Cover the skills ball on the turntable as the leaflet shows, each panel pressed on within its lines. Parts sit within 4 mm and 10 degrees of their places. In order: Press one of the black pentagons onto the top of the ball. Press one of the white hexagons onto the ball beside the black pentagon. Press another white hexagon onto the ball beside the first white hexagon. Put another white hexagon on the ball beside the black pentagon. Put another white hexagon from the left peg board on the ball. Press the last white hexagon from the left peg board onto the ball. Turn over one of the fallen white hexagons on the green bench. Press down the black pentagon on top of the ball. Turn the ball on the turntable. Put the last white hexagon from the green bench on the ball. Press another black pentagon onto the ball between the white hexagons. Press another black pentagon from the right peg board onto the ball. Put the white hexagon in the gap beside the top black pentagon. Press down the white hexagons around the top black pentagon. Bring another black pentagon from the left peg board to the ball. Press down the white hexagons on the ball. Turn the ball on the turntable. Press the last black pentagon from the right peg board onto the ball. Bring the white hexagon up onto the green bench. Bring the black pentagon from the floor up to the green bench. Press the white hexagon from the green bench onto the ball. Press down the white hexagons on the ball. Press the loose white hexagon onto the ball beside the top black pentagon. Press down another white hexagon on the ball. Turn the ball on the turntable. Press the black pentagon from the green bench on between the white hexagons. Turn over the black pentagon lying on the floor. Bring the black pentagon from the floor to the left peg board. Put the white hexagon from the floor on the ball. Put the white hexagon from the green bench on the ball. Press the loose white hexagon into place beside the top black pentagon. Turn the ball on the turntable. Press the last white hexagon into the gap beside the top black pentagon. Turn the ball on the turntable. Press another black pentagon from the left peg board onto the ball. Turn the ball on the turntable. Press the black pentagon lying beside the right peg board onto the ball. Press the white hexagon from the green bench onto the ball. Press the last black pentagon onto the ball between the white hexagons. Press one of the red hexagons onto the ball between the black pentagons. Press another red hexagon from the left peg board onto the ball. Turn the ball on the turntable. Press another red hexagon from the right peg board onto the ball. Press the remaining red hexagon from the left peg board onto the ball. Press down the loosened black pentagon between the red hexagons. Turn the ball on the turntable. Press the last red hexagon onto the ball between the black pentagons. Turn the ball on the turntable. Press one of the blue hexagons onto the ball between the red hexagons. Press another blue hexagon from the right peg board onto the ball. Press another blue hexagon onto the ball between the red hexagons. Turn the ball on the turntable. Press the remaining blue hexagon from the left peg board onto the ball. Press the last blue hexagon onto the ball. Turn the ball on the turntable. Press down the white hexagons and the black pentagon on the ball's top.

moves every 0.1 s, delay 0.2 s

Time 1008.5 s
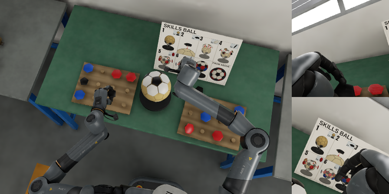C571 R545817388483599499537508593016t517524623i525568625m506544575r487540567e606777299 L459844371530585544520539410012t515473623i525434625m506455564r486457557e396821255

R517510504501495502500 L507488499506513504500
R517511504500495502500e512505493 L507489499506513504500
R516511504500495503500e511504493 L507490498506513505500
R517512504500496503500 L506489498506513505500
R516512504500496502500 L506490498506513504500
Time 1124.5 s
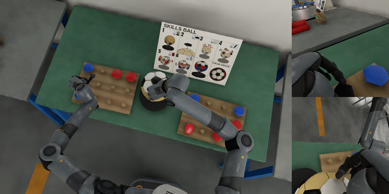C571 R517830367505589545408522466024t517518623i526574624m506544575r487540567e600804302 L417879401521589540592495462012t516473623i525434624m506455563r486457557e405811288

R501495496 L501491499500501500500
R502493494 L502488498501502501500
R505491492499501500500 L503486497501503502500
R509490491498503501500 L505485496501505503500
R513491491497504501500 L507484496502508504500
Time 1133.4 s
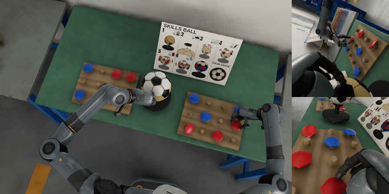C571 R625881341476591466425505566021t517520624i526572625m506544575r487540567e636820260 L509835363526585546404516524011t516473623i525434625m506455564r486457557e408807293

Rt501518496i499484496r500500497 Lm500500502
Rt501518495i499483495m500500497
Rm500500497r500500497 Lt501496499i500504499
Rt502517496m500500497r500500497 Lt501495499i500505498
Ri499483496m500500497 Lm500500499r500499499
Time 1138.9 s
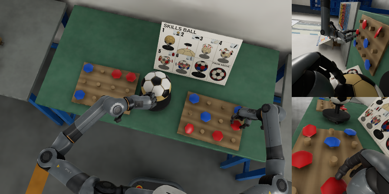C571 R625881341477591466425506566020t517522623i526572625m506545564r486543557e636820260 L509837364533567566406520526014t517475623i526431625m506456573r487460565e404814285

Rt501512498i499489498 L499499498
Rt501514497i499486497
R500502500t502517497i499484496 Lt499500500m500500502r500500502
Lt500501500
Rt502515497i499485496
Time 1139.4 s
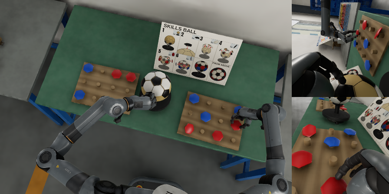C571 R625881341477591465425506566020t517522623i526572625m506545564r486543557e636819260 L508836363533567566406520526014t517475623i525432625m506456573r487460565e404813284

Rt501514497i499487497
R500500500t501513497
hold
hold
hold
hold
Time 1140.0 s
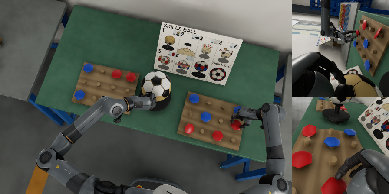C571 R625880341477591465425506566020t516522624i526572625m506545564r486543557e636819260 L508836363533567566406520526015t517475623i525432625m506456575r487460567e404813284

R500499500t502507498i500493498m500500499 L499499499
R500496500t502503499i500497499m500500501 L499499498
R500492500m500500502r500499502 L499498496
R500489500t501505499i500495499 L498497495
R500483500t501507499i500493499m500500501r500499501 L496495493
R499476500m500500499r500500499 L495492491500500499500
R499470500499502501500 L495484490501499497500
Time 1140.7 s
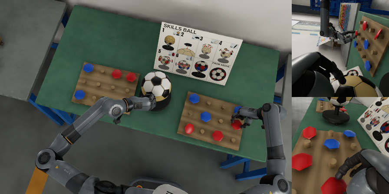C571 R625878341477591465425506566020t517522623i526572625m506545565r487542558e637818259 L508836362533567566406520526015t517475623i525432625m506456575r487460567e403812283

R498465500497503503500r500501499 L494476491502497494500t500503500i500497500
R497459501496506505500m500500499 L496467500504495489500t500506500i501494500
R496457501494509507500 L498460513505494485500
R494460502492511510500 L497456525506492483500
R492466502490513512500t501509498i499491498e504488498 L495455533506489481500
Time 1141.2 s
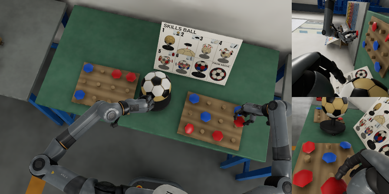C571 R624860341472589464428505569020t517522623i526572625m506545564r486543557e640813258 L505824358536561570407529523018t517478624i526429625m506456575r487460567e399809277

R491472502489514512500t501511498i499489498e503492496 L491457537506487480500
R490477502490514512500t501509498i499491498r500500499e503495494 L486459539505487480500
R487484503490514512500t501507499i499493499e502499491 L481463540504486481500
R485489503490514512500t501508499i499492498 L477467541502484482500
R483494504490514512500t501507499i499493498 L472472542501483482500
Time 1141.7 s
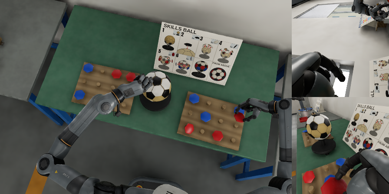C571 R618842342445573460446506584020t516522623i526572625m506545564r486543557e641808256 L501800376539541583419558509023t517481623i526426625m506456575r487460567e404819280

R482498504490514511500 L467478542500483482500
R480501504490514511500 L462485541497482482500
R479504505490515512500t502508499 L460490540495482482500
R477507506491515512500 L457499539493481483500e496477509
R475510506491514511500t502509498i500492498 L456508537490481484500
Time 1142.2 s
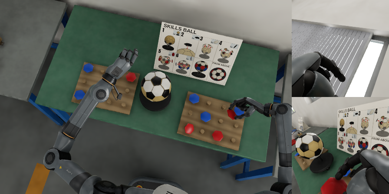C571 R608838345422551465468514594020t516522623i526572624m506545564r486543556e643809250 L484786400524531592444582487023t517481623i526426625m506456575r487460567e408820287

R473512507490514511500t501511498i499490498 L456516535487482484500
R472512508490514512500t502513497i499488497e500504493 L458525532485483485500
R471513509491514512500t502515497i499486497 L463534527483485486500
R469514510490515511500t503517496i499484496 L468541522481487486500
R467513511490515511500i499483496 L474547517479489487500
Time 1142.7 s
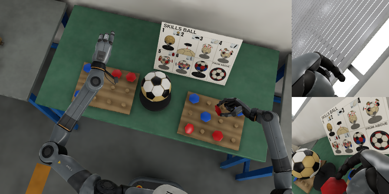C571 R593842349405527482489528596020t516522623i526572624m506545564r486543556e643813245 L460792420505546589481587455023t517481623i526426625m506456575r487460567e407809291

R466513512491514511500 L481551512477491488500
R464512513490514511500 L489555506476494488500e504487509
R463510514490515511500 L497557501476496488500
R464507514491514510500t503516496i499485496 L504555495476499489500
R466505513492512509500t502515497 L512554491476502489500
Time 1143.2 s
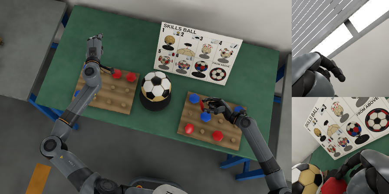C571 R574849356400504505506545589020t516522623i526572625m506545564r486543556e641816246 L448819427507576564510563423024t517481623i526426625m506456575r487460567e409803296

R470502512493510508500t502514497i499486497 L519551487477504489500
R473501511494509507500i499487497 L525549483478505489500
R477500511495508506500t503513497 L529545481480506490500
R481499511496507504500i499488497 L532542481482507491500
R480498510496506503500t502510498i499491498 L532538482486507492500
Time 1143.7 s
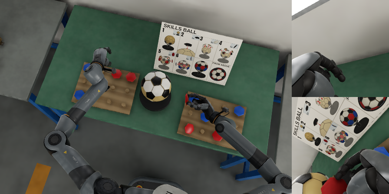C571 R556851364404489526515560579020t515522623i526572625m506545564r486543556e640808260 L457849420527593525515522404024t517481623i526426625m506456575r487460567e413801300

R480496510496505503500t502508499i499492498 L529532485489506494500e511507508
R480496510497503502500t502506499i500494499 L523527490493504496500e510506507
R481496510499502501500t502504499i500496499r500500501 L519521494496502498500
R485496508m500500501r500499502 L513517496498501499500
R490497505499501500500m500500502 L509511498
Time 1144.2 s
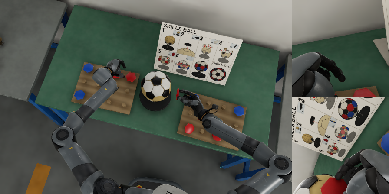C571 R546849370408484537518566573020t516522623i526572625m506545564r486543556e634796276 L474869411541591499505496400024t517481623i526426625m506456575r487460567e419805305

R495498502t501506499i500494499 L504505499
R499499500500500500500t501507499m500499500
Ri500493499m500500499r500501499 L500500500
hold
R500499501m500501499 L501500500
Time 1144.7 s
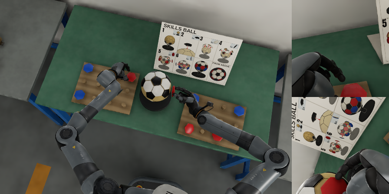C571 R541848373409484539519567572020t517522623i526572625m506545565r487542558e630794281 L478874410541591497504495400024t517481623i526426625m506456575r487460567e421808306

R498498504499498501500 L505504500
R497496508498497501500 L509508500500499499500
R498496509497497501500 L510510501
R497497508498497501500 L508509501500499500500
R497498505 L505508500
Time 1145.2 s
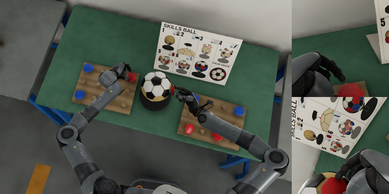C571 R541847375408484537517568571020t516522623i526572625m506545564r486543557e630794281 L480876410542591497504495400024t517481623i526426625m506456575r487460567e422809307

R497499501 L501506499
L500504499
L500504500
hold
hold
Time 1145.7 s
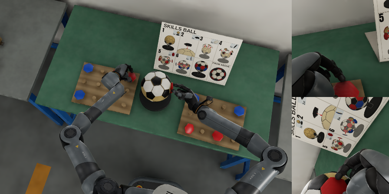C571 R539846377408484535514569571020t516522623i526572625m506545564r486543557e629794283 L482880410542591497505494400024t517481623i526426625m506456575r487460567e424812307

Lt500497500i500502500
Lt500496500i500504500
hold
Lt500493499i500505499m500500499r500500499
Lt500486497i499511497m500500497r500500497
Lt501480496i499517496
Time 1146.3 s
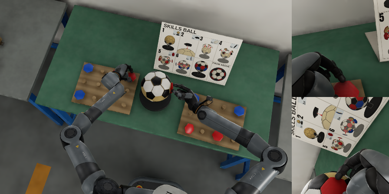C571 R539846377408484534514569571020t516522623i526572625m506545564r486543557e629794283 L482880410542591497505495400022t517480624i526428625m506456575r487460567e425812307

Lt501481496m500500497r500500497
Lm500500497r500500497
Lm500500497r500500497
Lt502484496i499514496m500500497r500500497
Lt502486497i499512497m500500497r500500497
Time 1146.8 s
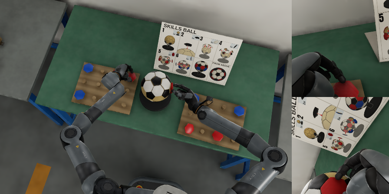C571 R539846377408484535514569571020t516522623i526572625m506545564r486543557e629794283 L482880410542591497505495400019t516479624i526429625m506456571r487460563e425812307

Lt501488498i499510498m500500497
R500501501 Lm500500497r500499497
Lt501489498i499509498m500500497
R499501501499501500500
Lt501490498i499508498m500499498r500499499
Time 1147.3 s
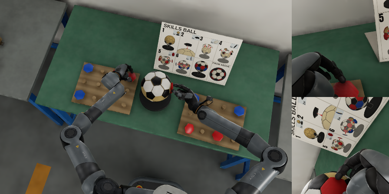C571 R539846377408484535514569571020t516522623i526572625m506545564r486543557e629794283 L482880410542591497505495400019t516479624i526429625m506456566r487459559e425812307

R497500501500500500500 Lt501491498
R497501501 Lr500499499
R498501501 Lt501490498i499509498
R498501501 Lt501487497i499511497
R498500501 Lt502484497i499513497
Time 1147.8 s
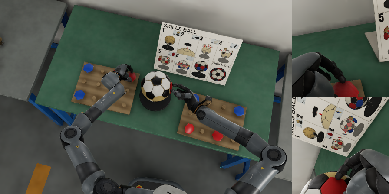C571 R538846377408484535514570570020t516522623i526572625m506545564r486543557e628794284 L482880410542591497505495400020t516479623i526429625m506455564r486458557e425812307

Li499514496
hold
hold
R498500501 Lt502485497i499513497
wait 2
R499499501499497496500e495484506 Lt501486497i499512497
R499498501498495492500t501506499i500495499
R499498502497494491500t501505500 Lt501487497i499511497
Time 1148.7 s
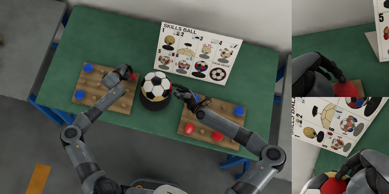C571 R538847377408484535514570570020t516522623i526572625m506545564r486543557e627794284 L482880410542591497505495400020t516479623i526429625m506455564r486457556e425812307

R499498502497494491500t501504500i500496499m500499501r500499501
R499499501498496494500t501503499i500497499m500499502r500499502
Rt501502499i500498499m500499503r500499503 Lt502486497i499513497
Ri500498500m500500504r500499503 Lt502484496i499515496
Rt501501500i500499500m500500504r500499503 Lt502483496
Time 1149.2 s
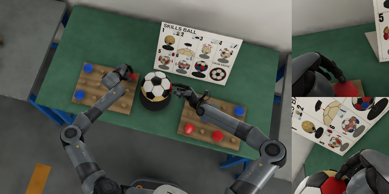C571 R538846377404498526517570569020t516522624i526572625m506544565r487542558e624782287 L482880410542591497505495400020t516479623i526429625m506455564r486457556e425812308

hold
Rt500500501m500500503r500500503
Rt500498500i500501500m500500504r500499504e497495502
Rt500497500m500500505r500499505
Rt500497500i500502500
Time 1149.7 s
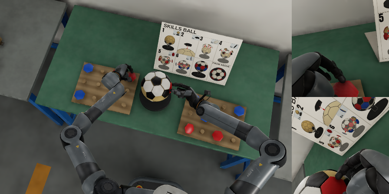C571 R538846377404498526518570569020t517522623i526572625m506544570r487541562e624781287 L482880410542591497505495400020t516479623i526429625m506455564r486457556e425812307

hold
R499501501i500502500
hold
Ri500502501
R499500500i500502501
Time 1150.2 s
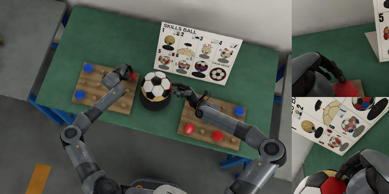C571 R538846377404498526518570569024t517519623i526573625m506544575r487540567e623780288 L482880410542591497505495400020t516479623i526429625m506455564r486457556e425812307

hold
R498500501
R497500501
R496500501
R495501501
R494501501i500502500
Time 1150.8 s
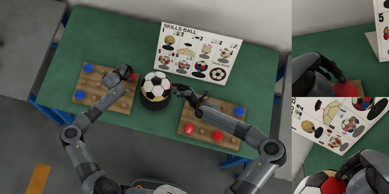C571 R538846377404498527518570569024t517518624i526574625m506544575r487540567e623780288 L483880410542591497505495400020t516478623i526429625m506455564r486457556e425812307

R493501501
R493501501t500501500
R493501501
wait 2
R495500500
R497500500
R499500500
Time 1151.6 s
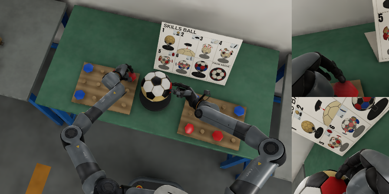C571 R538846378404498527518570569024t517518623i526574625m506544575r487540567e622780289 L483880410542591497505495400020t515478623i526428625m506455564r486457556e425812308

R500500500
R501500500
R501500500
R502500500 L500502500
hold
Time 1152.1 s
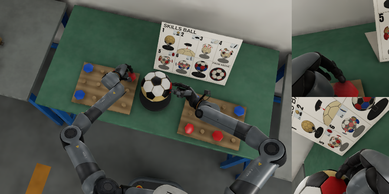C571 R538846377404498526518570569024t517519623i526575625m506544575r487540567e623780288 L482880410542591497505495400020t516478623i526428625m506455564r486457556e424812307

Ri500499500
L500502500
hold
Ri500499500
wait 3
R501500501 L500501500
R503500500 L500498500
R504500500 L500493499
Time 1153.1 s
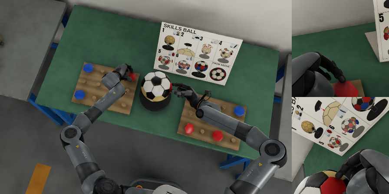C571 R538846377404498526518570569024t517519623i526574625m506544575r487540567e624781287 L482880410542591497505495400020t515478623i526429625m506455564r486457556e425812308

R505499499 L499486499501501500500t502489498i499510498
R506498498 L499478497503504501500t502493499i499506499
R508498498 L500472494505507503500
R513498497501498498500 L501470492509512505500
R518498496502497497500 L501470490512517506500
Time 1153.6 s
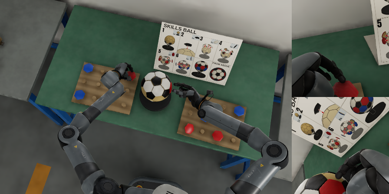C571 R541846377404498526518571569024t517519623i526574625m506544575r487540567e625781286 L482874410541591498503497400020t515478623i526428625m506455564r486457556e422810307

R520498494504495496500 L501471487514520506500e482480488
R522498493506492494500 L501471484516522507500t502491499i500508498
R524500492507490492500 L501473483517522507500t502490498i499510498
R526501491508489491500 L501476481516522507500t502488498i499511497
R527501489509489491500 L501478480515522507500t502487497i499513497
